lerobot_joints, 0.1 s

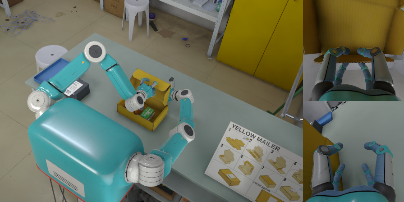R joints 70 16 -46 35 -62 59 -99, 632 17 853, 9 89 -44, 29 -45 -84, 70, tips 0 -41 123, 42 0 123, 0 42 123, -42 0 123. L joints 123 18 -108 107 -134 93 -88, 521 5 1009, 95 15 -27, -30 61 -73, 32, tips 0 21 123, 20 0 123, 0 -24 123, -26 0 123. Torso joints 367. Base. Camera -456 -499 2072, 61 30 -73, 53 -85 9
{"right_j1.pos": 70.0, "right_j2.pos": 15.9, "right_j3.pos": -45.5, "right_j4.pos": 35.1, "right_j5.pos": -61.9, "right_j6.pos": 59.5, "right_j7.pos": -98.8, "right_grip.pos": 55, "right_thumb_x.pos": 0.0, "right_thumb_y.pos": -41.5, "right_thumb_z.pos": 123.4, "right_index_x.pos": 41.7, "right_index_y.pos": 0.0, "right_index_z.pos": 123.2, "right_middle_x.pos": 0.0, "right_middle_y.pos": 41.5, "right_middle_z.pos": 123.4, "right_ring_x.pos": -41.7, "right_ring_y.pos": 0.0, "right_ring_z.pos": 123.2, "left_j1.pos": 122.7, "left_j2.pos": 18.0, "left_j3.pos": -107.5, "left_j4.pos": 107.1, "left_j5.pos": -134.0, "left_j6.pos": 92.7, "left_j7.pos": -87.9, "left_grip.pos": 26, "left_thumb_x.pos": 0.0, "left_thumb_y.pos": 21.4, "left_thumb_z.pos": 122.5, "left_index_x.pos": 20.3, "left_index_y.pos": 0.0, "left_index_z.pos": 122.5, "left_middle_x.pos": 0.0, "left_middle_y.pos": -24.3, "left_middle_z.pos": 122.6, "left_ring_x.pos": -26.3, "left_ring_y.pos": 0.0, "left_ring_z.pos": 122.8, "t1.pos": 366.7, "forward.pos": 0.0, "left.pos": 0.0, "turn_left.pos": 0.0}

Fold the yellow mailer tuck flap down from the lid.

{"right_j1.pos": 70.1, "right_j2.pos": 15.8, "right_j3.pos": -45.5, "right_j4.pos": 34.9, "right_j5.pos": -61.9, "right_j6.pos": 59.6, "right_j7.pos": -98.9, "right_grip.pos": 55, "right_thumb_x.pos": 0.0, "right_thumb_y.pos": -41.4, "right_thumb_z.pos": 123.2, "right_index_x.pos": 41.9, "right_index_y.pos": 0.0, "right_index_z.pos": 123.1, "right_middle_x.pos": 0.0, "right_middle_y.pos": 41.6, "right_middle_z.pos": 123.3, "right_ring_x.pos": -41.9, "right_ring_y.pos": 0.0, "right_ring_z.pos": 123.1, "left_j1.pos": 122.1, "left_j2.pos": 20.1, "left_j3.pos": -104.4, "left_j4.pos": 106.0, "left_j5.pos": -129.3, "left_j6.pos": 89.5, "left_j7.pos": -90.5, "left_grip.pos": 28, "left_thumb_x.pos": 0.0, "left_thumb_y.pos": 24.4, "left_thumb_z.pos": 123.4, "left_index_x.pos": 24.4, "left_index_y.pos": 0.0, "left_index_z.pos": 123.6, "left_middle_x.pos": 0.0, "left_middle_y.pos": -25.0, "left_middle_z.pos": 123.0, "left_ring_x.pos": -32.6, "left_ring_y.pos": 0.0, "left_ring_z.pos": 123.7, "t1.pos": 366.6, "forward.pos": -0.1, "left.pos": 0.0, "turn_left.pos": 0.0}
